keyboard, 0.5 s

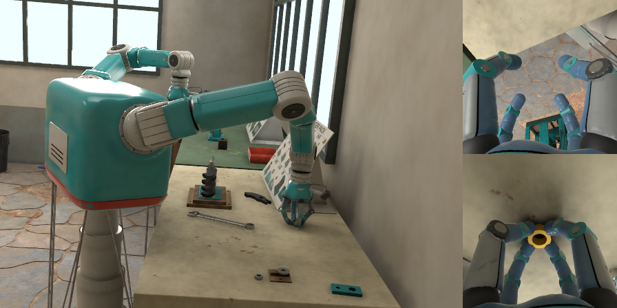R 232 537 1447, 0 100 1, -99 0 -11, 18, tips 0 -16 122, 16 0 122, 0 15 122, -16 0 123. L -167 332 1819, -1 100 0, 39 0 -92, 58, tips 0 36 124, 36 0 123, 0 -36 123, -36 0 123. Base. Camera 549, 2 23 97, 100 -8 0

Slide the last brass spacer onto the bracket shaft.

R> a6 r33 w3 q1 x15 L> x1
